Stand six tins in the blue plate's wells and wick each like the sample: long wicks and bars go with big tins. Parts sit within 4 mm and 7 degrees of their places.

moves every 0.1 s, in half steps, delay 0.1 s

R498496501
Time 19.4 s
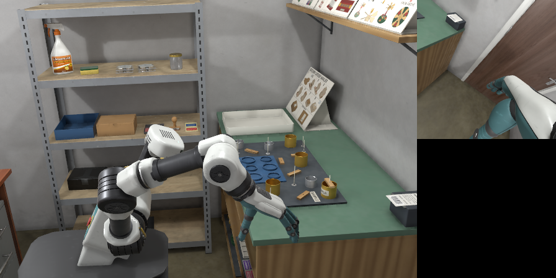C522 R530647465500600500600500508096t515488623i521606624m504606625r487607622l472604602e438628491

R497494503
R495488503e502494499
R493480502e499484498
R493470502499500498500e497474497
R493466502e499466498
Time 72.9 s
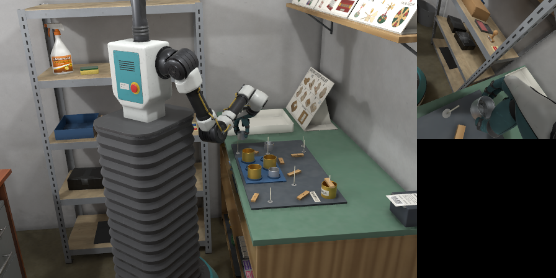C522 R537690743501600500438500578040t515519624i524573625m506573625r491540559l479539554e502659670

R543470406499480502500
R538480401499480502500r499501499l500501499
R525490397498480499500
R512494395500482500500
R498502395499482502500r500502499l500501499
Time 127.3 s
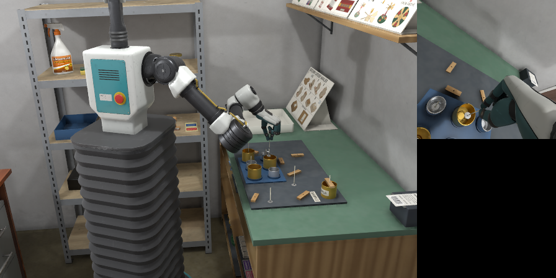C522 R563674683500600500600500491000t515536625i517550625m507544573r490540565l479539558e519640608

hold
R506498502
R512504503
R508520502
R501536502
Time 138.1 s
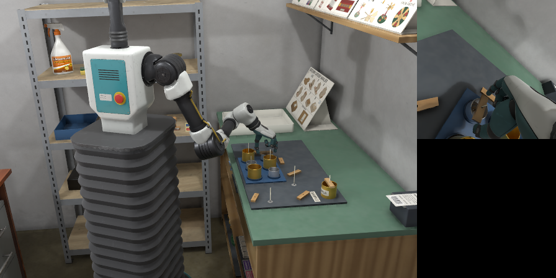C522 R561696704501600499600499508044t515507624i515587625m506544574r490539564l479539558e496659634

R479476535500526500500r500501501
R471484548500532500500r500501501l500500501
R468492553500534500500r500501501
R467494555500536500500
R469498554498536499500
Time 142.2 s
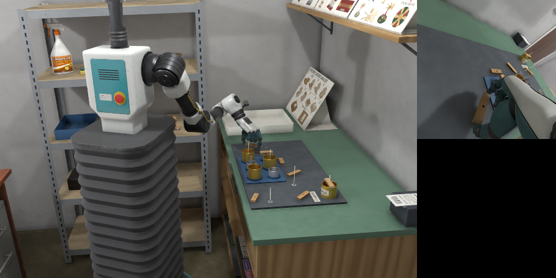C522 R546696729500600500581500442044t515507624i515587625m506544568r490540560l479539555e483650675

R494430477500464500500m500500497r500501498l500501498
R490432470500462500500
R487442459500462500500
R487456446500462500500m500501499r499501499l500501499
R485474437500462500500
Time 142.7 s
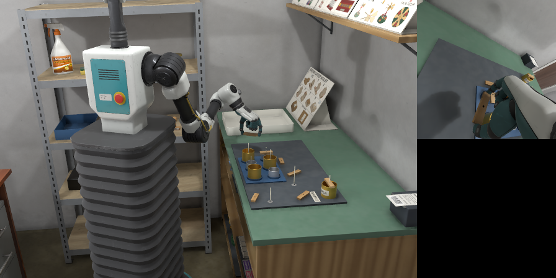C522 R544681720500600501596501471044t515507624i515587625m506544565r490541558l479540553e482658661

R483488432500462500500
R482496434500464500500
R483500439500468500500
R486502454500474500500
R491508468498480499500
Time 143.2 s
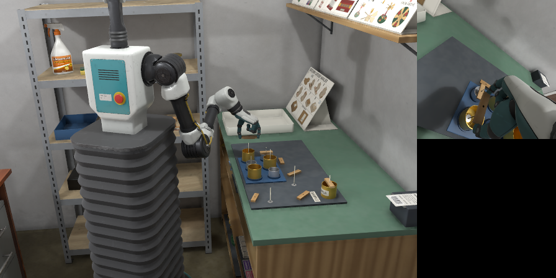C522 R541681705500600501600500501044t515507624i515587625m506545565r490542558l479541552e483664638

R494508484498488499500
R495504494500494500500
hold
hold
hold
hold
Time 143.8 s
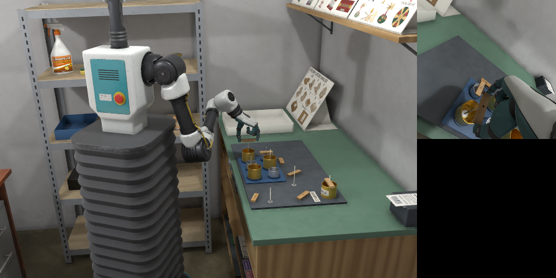C522 R540682702500600500600500507044t515507624i515587625m506545565r490542558l479541552e483664633

hold
hold
R499498502
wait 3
R496502501498502499500
R495508503496502499500
R495520503496502499500
R497532503
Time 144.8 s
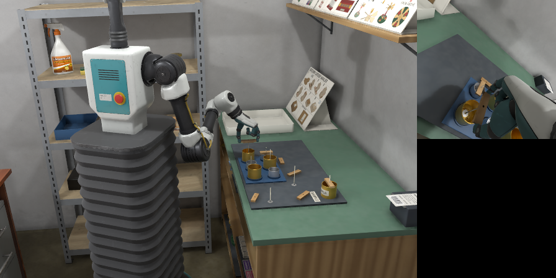C522 R540684703500600499600500506044t515507624i515587625m506545565r490542558l479541552e482664634

R498540499
R498540499
R496532499
R496520501t502508500i500492500r500501499
R498510501501500498500
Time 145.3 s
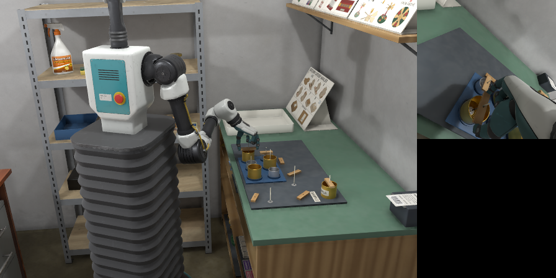C522 R540694703500600498600500506044t515507624i515587625m506545565r490542558l479541552e479665633

hold
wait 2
Rt500504500i500496500
Rt499500500i501500500
Rt500498500i500502500
Rt500496500i500504500
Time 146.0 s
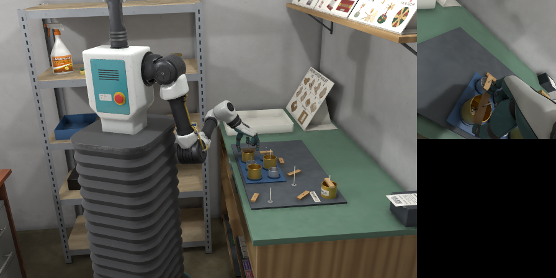C522 R540694703501600498600499506046t516505624i515589625m506545565r490542557l479541552e478665633

Rt500494500i500505500m500499502r500500502l500500502
Rt500496500m500499505
Rt499498500i500501500m500499507r500498506l500499505
Rm500500506l500499503
R498488499m500500504r500500503l500500503
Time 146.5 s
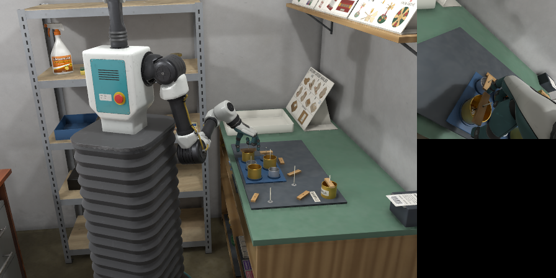C522 R540694703501600498600499506053t515501624i515593625m506543571r490541562l478540556e479665633

R500472500502500501500r500500502l500500502
R506464500503494503500m500500501r500500502
R517470499501482502500m500500501
R528480498500472500500r500500502l501500501
R537486496500464500500
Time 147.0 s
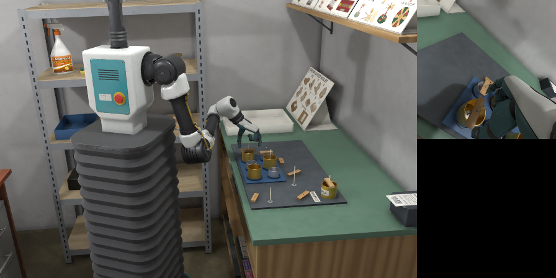C522 R543688703500600499599500517053t515501624i515593625m506544574r490541565l478540559e486663629

R538490497500462500500l501499501
R540492497502460501500
R538494497502460501500
R541494496500460500500
R540494497500462500500
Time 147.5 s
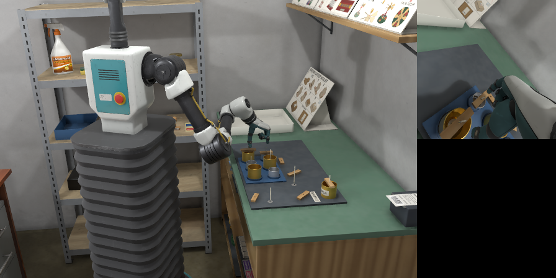C522 R553687702500600499588501547053t515501624i515593625m506544574r490540566l479539560e501656618

R540496497502462501500
R540498497502460501500
R541500496500460500500
R540502497501462498500
R540504497502462499500
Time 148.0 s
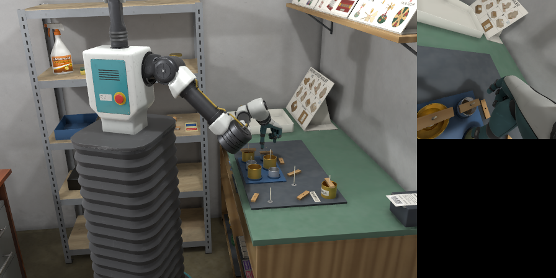C522 R564688701500600499566501575053t515501624i515593625m506544574r490540566l479539560e518641608

R538510497502460501500
R537514496500460500500
R534518498500462500500
R530524498500462500500
R525528499500460500500
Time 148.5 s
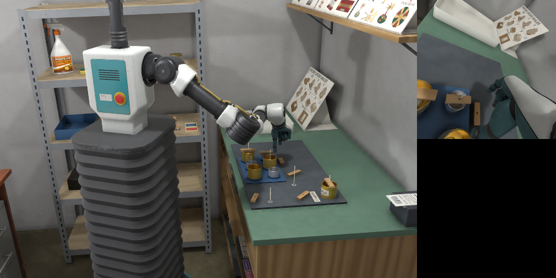C522 R575693700500600499534501594053t515501624i515593625m506544574r490540566l479539560e526632609

R519534499500460500500
R511534499500462500500
R504532499501466498500
R502524501501472498500
R500518500500480500500
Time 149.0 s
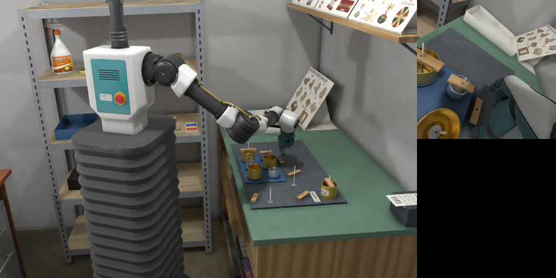C522 R579702700500600500503500600053t515501624i515593625m506544574r490540566l479539560e526636619

R498510499500486500500
hold
hold
hold
hold
R498506499t500506500i500494500
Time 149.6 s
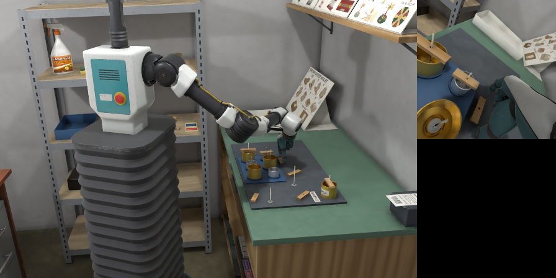C522 R579703700500600500497500600053t515501624i515593625m506544574r490540566l479539560e526636622

R498518499
R498522501t500502500i500498500
R498518501t500506500i500493500m500500499r500500498l500500499
R498508499t500501500i500499500m500500501r500500499l500501500
Rm500500501l500500501
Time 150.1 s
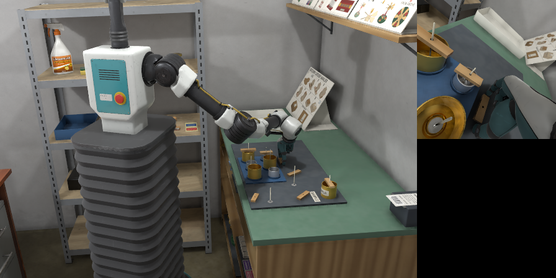C522 R579708700500600500497500600041t515508624i515585625m506544574r490540565l479539559e524639625

Rr500500501l500500501
hold
Rm500500499
Rt500505500i500494500
hold
Rt500505500i500494500
Rt500504500i500495500
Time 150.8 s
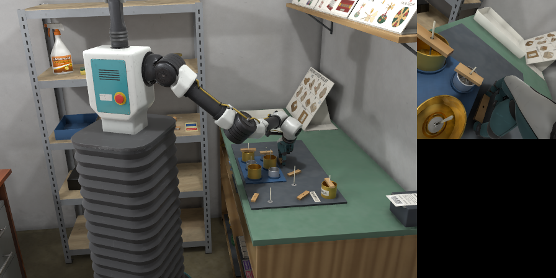C522 R579708700500600500497500600037t515510624i515582625m506544574r490540566l478539560e524638624

Rt500502500i500497500
Rt500506500i500494500m500500498r500500498l501500498
R498488501t501507500i501493500m500500497r500500497l501500497
R496472501t501508500i501492500m500500497r500500497
R494456498501496498500m500500497r500500497l501500497
R490446497501490498500t500508499m500500497r500500497
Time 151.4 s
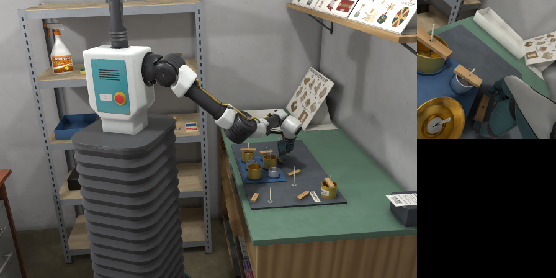C522 R579705700500600500497500600036t515511625i515580626m506544571r490540563l479539557e526637622

R488446498500480500500m500500497r500500497l500500498
R485450500500470500500m500500497r500500497l500500498
R481456501500464500500
R477460499499462502500m500500497r500501498l500501498
R471464500499462502500
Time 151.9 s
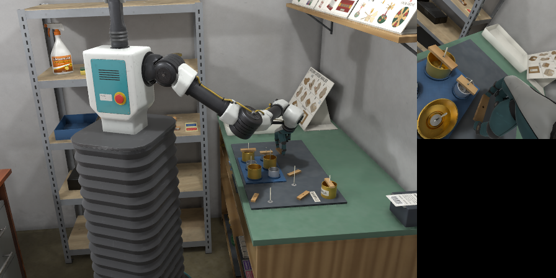C522 R575693699501600500474500596035t515512624i515580626m506544566r490540559l479539554e530630620

R469466499500462500500
R463472497500462500500m500501500r499501499l500501499
R462474495499460502500
R458480494499462502500
R458484494500462500500
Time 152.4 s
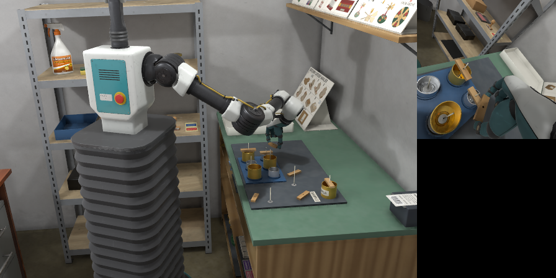C522 R567686699501600500442500582036t515512624i515580626m506545565r490542557l478541552e532628621

R457490489500462500500
R458492487500460500500
R457494483499462502500
R457494483499462502500
R461496478498462499500
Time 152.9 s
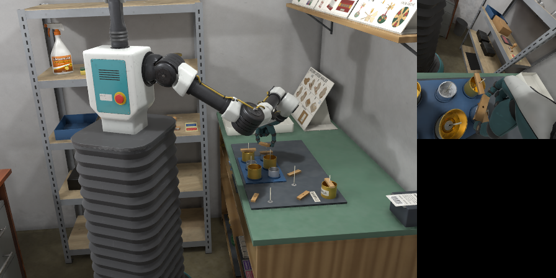C522 R558685696501600501420500560036t515512624i515580626m506545565r490542557l478541552e531629621

R463498477498460499500
R464498475500462500500
R464498475499462502500
R467500471498462499500
R467502471498462499500
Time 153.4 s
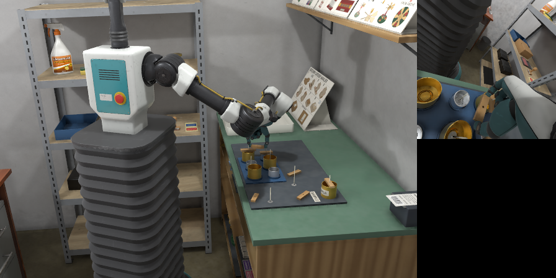C522 R548685689500600500403500526036t515512624i515580626m506545565r490542557l478541552e530631619

R471506472500464500500
R474510476499466502500
R480512482499472502500
R486510490498480499500
R493506496498488499500
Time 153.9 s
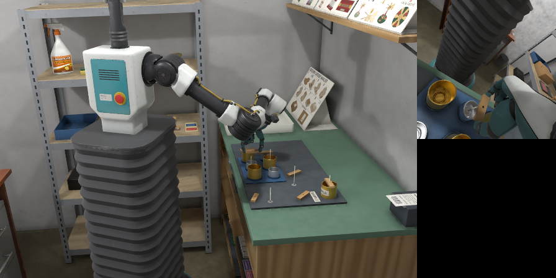C522 R542687683500600501400500499036t515512624i515580626m506545565r490542557l478541552e528633619

R496502501
hold
hold
hold
R498502499501500502500
R498508499
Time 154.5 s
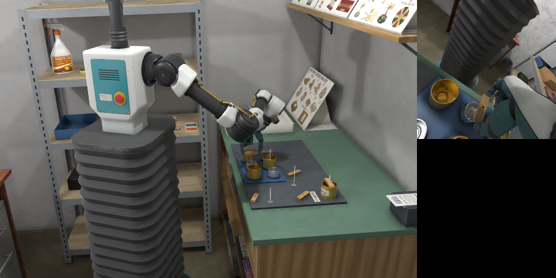C522 R541689683500600500400500493036t515512624i515580626m506545565r490542557l478541552e526635620

R498518499501500502500
R498526501
R498530501
R498532499
R498526499
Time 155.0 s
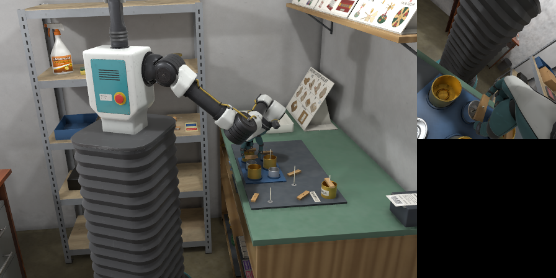C522 R541695683498600501400498493036t515512624i515580626m506545565r490542557l478541552e523640623

R498516501
R500506500
hold
hold
hold
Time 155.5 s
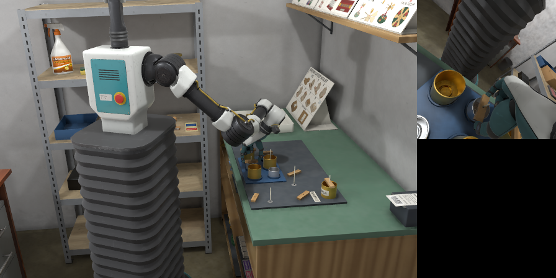C522 R541699683498600501400498493036t515512624i515580626m506545565r490542557l478541552e522641624

Rt500505500i500494499r500501500
Rt500502500i500498500r500501500
Rt500499500i500501500r500499500
Rt500497500i500503500r500499500
Rt500495500i500505500
Ri500505500m500499504r500500502l500499503
Rt500498500m500500506r500501504
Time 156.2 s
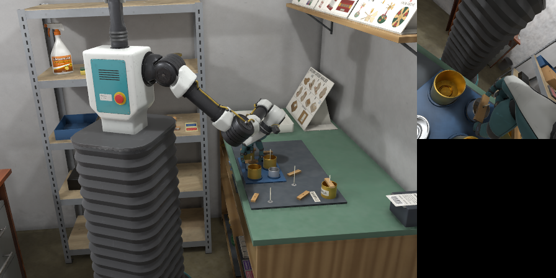C522 R542699683498600501400498493042t515508624i515585626m506545565r490541557l478541552e522641624

Rm500500506r500499506
R498494501m500500505r500500504l500500502
R498486501501500498500
R498476501499500496500m500499502r500500502l500500502
R496462499
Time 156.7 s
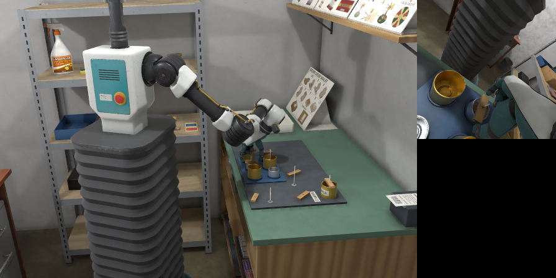C522 R541698683499600501400499493044t515506624i515587626m506544573r490541563l478540556e523640623

R496454499m500500501l501500502
R499458498r500499501
R498468499
R498480499r500500501l500499501
hold
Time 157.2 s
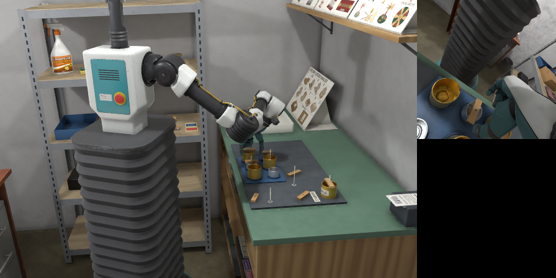C522 R541689683500600500400500493044t515506624i515587626m506544574r490540566l479540558e526635620

hold
Rl501500501
hold
B500498496
B499492484
R500498500 B498485467
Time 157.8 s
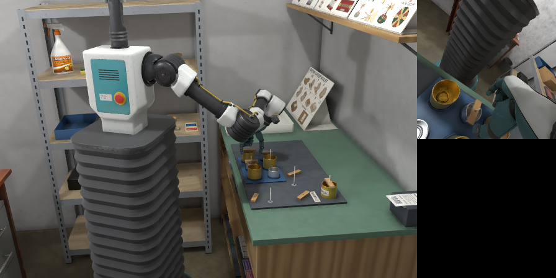C522 R543688680500600500400500495044t515506624i515587626m506544574r490540566l479539560e528635617

B497478451
B496472440
B495469435
B495469434
B495471438
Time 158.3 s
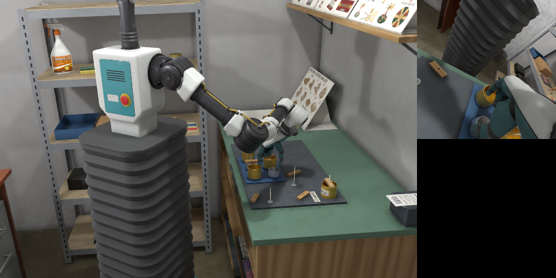C522 R562689644500600500401500517044t515506624i515587626m506544574r490540566l479539560e532635587

B496475447
B497482461
B499490478
hold
hold
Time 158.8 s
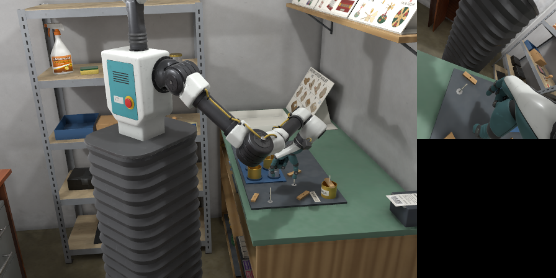C522 R567688623500600501404500529044t515506624i515587626m506544574r490540566l479539560e532635569

hold
hold
hold
hold
hold
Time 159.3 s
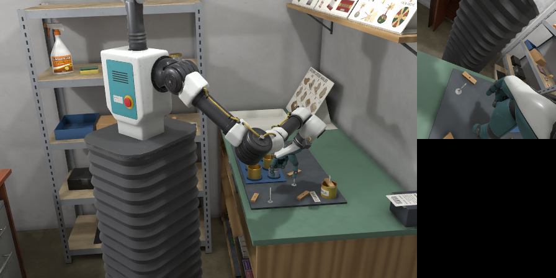C522 R567689624500600500404500528044t515506624i515587626m506544574r490540566l479539560e532635570

hold
R509496513500506500500t500506500i500495500
R521496527500512500500t500512500i500489500
R535498544500518500500t500512500i500489500
R546498557500524500500t500510500i500488500
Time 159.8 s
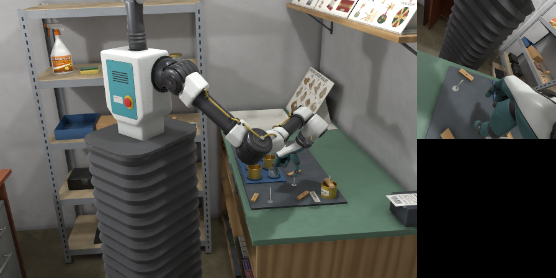C522 R571688628500600501406500535029t515516624i515577626m506544574r490540566l479539560e533637576

R553498574500530500500t500509500i500494500
R555496587498534499500t500503500i500494500
R549498596499536498500t500502500
R537502599501536498500i500496499
R526514602501536498500t501506499i501492498m500500498r500500498l500500498
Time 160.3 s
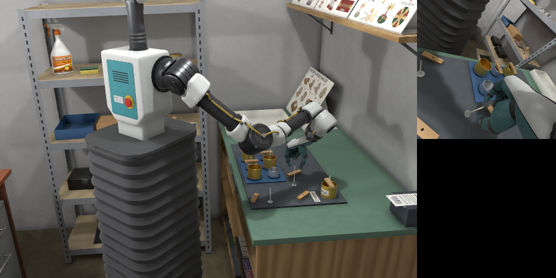C522 R584689650499600500421499561018t515523624i515569626m506544574r490540566l479539560e536640602

R518526599501536498500t500501500i500497500m500500499r500500499l500500499
R510540580499534498500t500505499i500496499m500500498r500500498l500500499
R504550557501530498500t499499501i499504501m500500501r500500501l500500501
R501550532501522496500t500499500
R500540515501516496500
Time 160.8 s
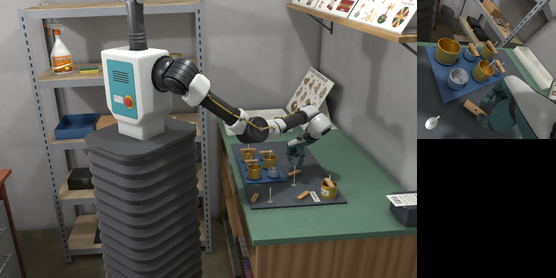C522 R587700669499600500440500580014t515526624i515567625m506544574r490540566l479539559e534639618

R499520504
R496506499
R496498499
hold
hold
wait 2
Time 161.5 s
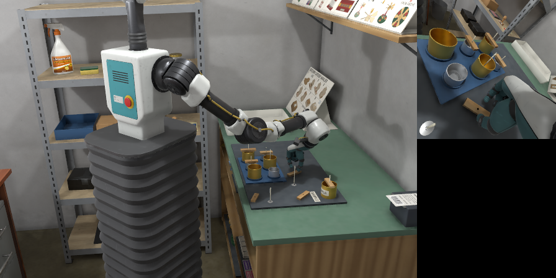C522 R587703669500600500443500582016t515525624i515568626m506544574r490540566l479539559e534640618

R496494499
hold
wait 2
R497504497500502500500t500502500i500496499
R495510494t500506499i501492498m500500498r500500498l500500498
R495516496t500501500i500498500m500500501r500500499l501500500
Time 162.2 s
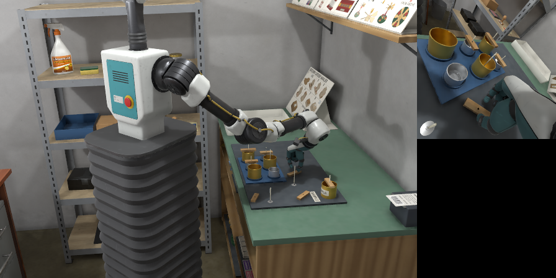C522 R587704669500600500443500582013t515526624i515566625m506544574r490540566l479539559e534640618

R496516499t500504499i500496499m500500499r500500499l500500499
R498512501t500497501i500503501m500500501r500500501l500500501
R498508499t500502500i500498500
R498502499t501505499i501496499m500500497r500500497l501500498
Rt500500501i500502500m500500501r500500501l501500501
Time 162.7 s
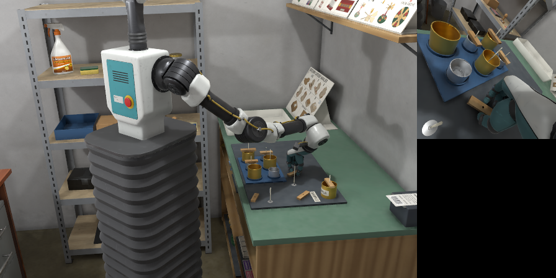C522 R587708669500600500443500582008t515530624i516562625m507543573r490540565l479539559e534639620

Ri499504501r500500501
R496496499t500497501i499505501
Rt500498500i500502500
Rt500506500i500495500
Rt500506500i500496500
Ri500495500
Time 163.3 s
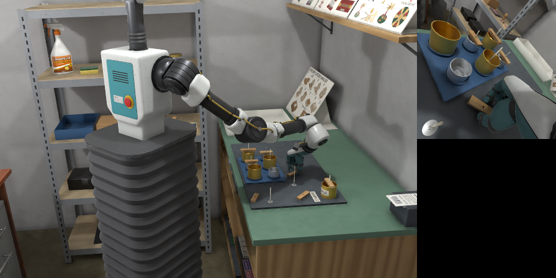C522 R587708669500600500443500582009t515530625i515564626m507543575r490540566l479539560e534639619

Rt500507499i501494500
Rt500505499i500496499m500500499l500500499
Rt501507498i501494498m500500497r500500497l500500497
R496490501
R496476501m500500497r500500497l500500497
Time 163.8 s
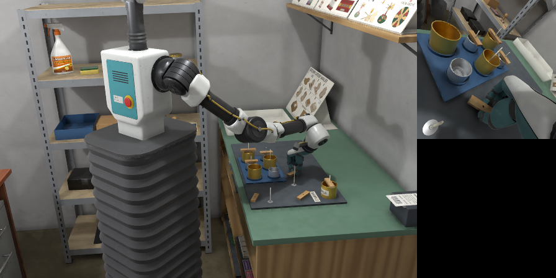C522 R587708668500600500443500582005t515533625i515562626m507544573r490540564l479539558e534640619

R496454501500502500500m500500497r500500497l500500498
R494436500500506500500
R489422503500512500500m500500497r500501498l500501498
R483416508500524500500
R472416517500532500500
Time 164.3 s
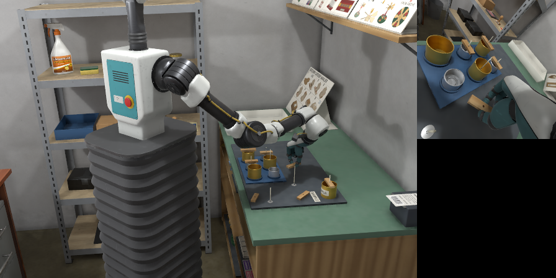C522 R586694669501600500449500586005t515533625i515562626m507544568r490541560l478540555e532643610

R457424525500534500500m500500498r500501499
R441442537499534502500
R430466546499534502500
R427486547502532501500
R433496543502530501500
